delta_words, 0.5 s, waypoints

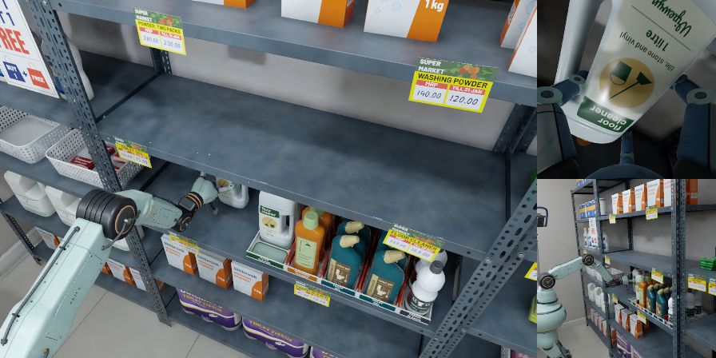R -161 932 1017, 53 -1 85, -85 0 53, 103, tips 0 -62 146, 49 32 146, -49 30 147. Base. Camera 1071, 0 69 72, 100 0 0

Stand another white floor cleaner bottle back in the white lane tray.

R right 2 up 4 tipaway 0 close 15t500521500i493490501m512477498 B500500500
